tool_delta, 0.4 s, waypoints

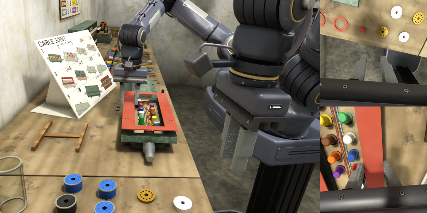R -77 336 846, 0 100 0, -100 0 -9, 37. L 132 211 337, -1 100 0, -24 0 97, 26. Base. Camera 427, 4 38 92, 100 -9 0

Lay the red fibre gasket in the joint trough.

R500500503500500500493 L500500500 B500500500
